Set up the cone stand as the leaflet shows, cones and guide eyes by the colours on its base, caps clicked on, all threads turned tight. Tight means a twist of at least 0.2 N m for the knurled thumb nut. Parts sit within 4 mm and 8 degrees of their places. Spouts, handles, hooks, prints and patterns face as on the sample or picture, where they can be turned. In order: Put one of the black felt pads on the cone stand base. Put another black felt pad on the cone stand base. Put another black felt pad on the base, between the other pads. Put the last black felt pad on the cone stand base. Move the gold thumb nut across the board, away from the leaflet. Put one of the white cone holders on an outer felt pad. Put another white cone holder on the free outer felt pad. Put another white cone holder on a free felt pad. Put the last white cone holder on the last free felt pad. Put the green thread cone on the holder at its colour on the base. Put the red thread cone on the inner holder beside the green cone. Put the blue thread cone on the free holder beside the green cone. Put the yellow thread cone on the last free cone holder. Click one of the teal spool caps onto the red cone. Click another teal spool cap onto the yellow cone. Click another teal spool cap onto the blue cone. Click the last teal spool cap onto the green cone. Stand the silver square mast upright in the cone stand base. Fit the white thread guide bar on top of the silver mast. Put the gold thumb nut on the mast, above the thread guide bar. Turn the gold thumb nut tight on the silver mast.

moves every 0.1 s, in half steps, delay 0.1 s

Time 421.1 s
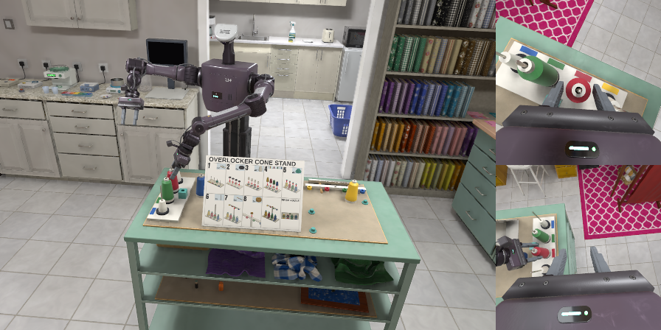C528 R364668659496582443400500507046e351624769 L414727643452587486472500596061e517641671

hold
hold
R517504500500496500519 L503482503
R535514495500490500500 L503464503
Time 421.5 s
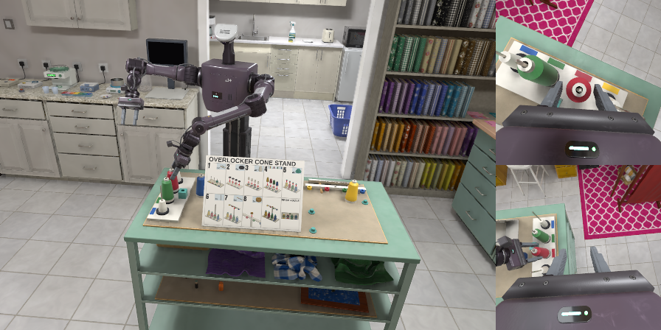C528 R365668658497582443400500506046e351624769 L414726643452587486472500596061e517640671

R562528490501480501500 L503438500e500462497
R583538485503472503500 L510418498
R593544483501470501500 L531412491500494500500
R599546483501468501500 L553420482500488500500
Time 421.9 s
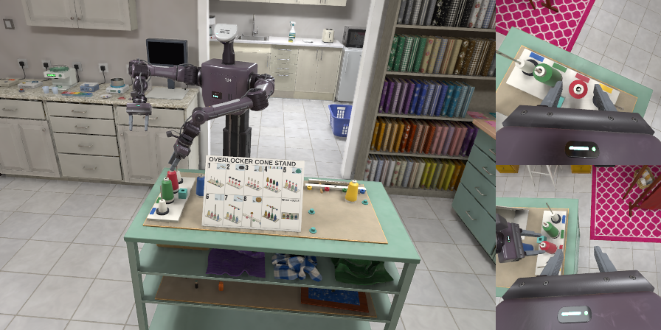C528 R384678655508583445401499484065e352625763 L418708642453587484469500595061e521631670

R599546483501468501500 L567426476499486501500
R599546483503468500500 L573430473500484503500
R596546483503468500500e520506444 L574432471500484503500
R596546483501468501500 L573430473499484501500
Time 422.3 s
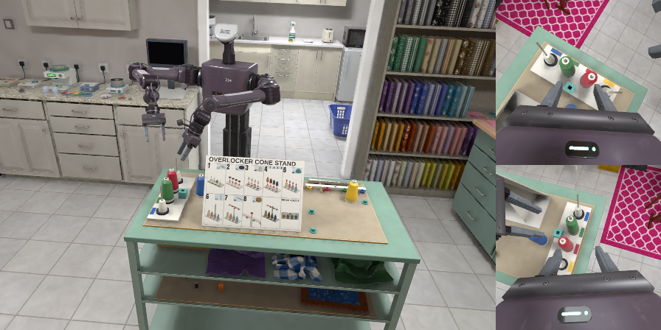C528 R405689651521584450408499461065e355627753 L434692635453586478458500591061e537624670

R594544485501468501500 L573432476499484501500
R594546485501468501500 L574434474499482501500
R594546485501468501500 L581448470499480501500
R594546485504468501500 L590462467499480501500
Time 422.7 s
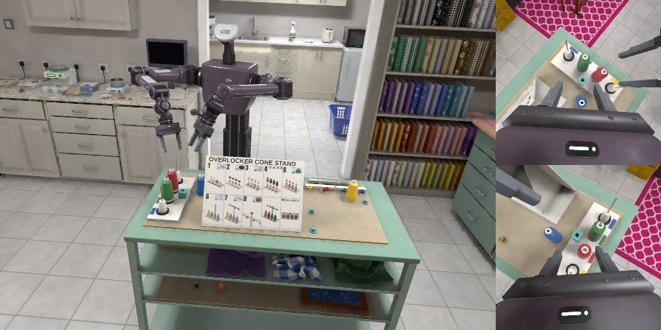C528 R426699647531585458421499439065e362631740 L451679629456585470445501584061e551619674

R594546485504470501500 L594472465499480501500e561494522
R594544485501470501500 L595476464499480501500e557496524
R592546488501468501500 L597476465499478501500e556502525
R586546488500470500500 L594478468499478501500e554504527
